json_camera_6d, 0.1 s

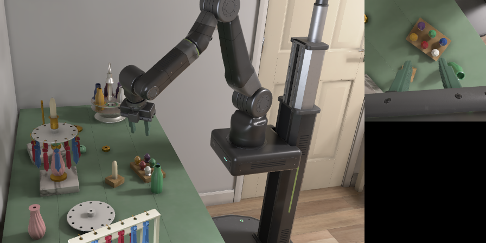R -148 32 1468, 3 74 67, 95 18 -24, 44. Base. Camera 867, 6 -90 -43
{"arm": {"position": [-0.148, 0.032, 1.468], "rotation": [0.297, -0.648, 0.702, 0.955, 0.179, -0.239], "gripper": 0.044}, "base": [0.000, 0.000, 0.000]}

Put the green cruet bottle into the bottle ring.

{"arm": {"position": [-0.112, 0.071, 1.436], "rotation": [0.279, -0.632, 0.723, 0.960, 0.164, -0.227], "gripper": 0.044}, "base": [0.000, 0.000, 0.000]}
